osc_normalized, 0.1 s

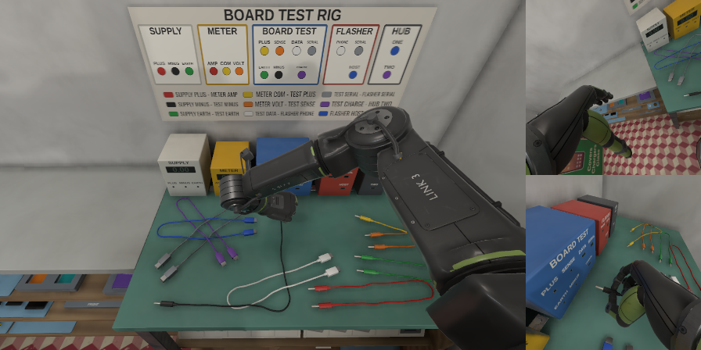R 523 -221 41, 43 -16 -89, -34 -94 1, 0, tips 18 36 106, 20 56 108, 7 43 64, -10 41 58, -22 41 52. L 332 328 258, 0 0 -100, -100 0 0, 96, tips 15 12 123, 21 -106 124, 4 -106 125, -13 -107 122, -28 -104 102. Base. Head -19 42. Camera 101 -24 585, 70 -24 -67, -32 -95 0

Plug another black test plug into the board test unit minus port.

[0.025, -0.002, -0.041, -0.010, 0.007, 0.015, 1.00, 0.000, 0.000, 0.000, 0.000, 0.000, 0.000, 0.000, 0.000, 0.000, 0.000, 0.000, 0.000, 0.000, 0.000, 0.000, 0.001, -0.002, 0.000, 0.000, 0.000, 0.000, -1.00, 0.000, 0.000, 0.000, 0.000, 0.000, 0.000, 0.000, 0.000, 0.000, 0.000, 0.000, 0.000, 0.000, 0.000, 0.000, 0.000, 0.000, 0.000, 0.000, 0.000]
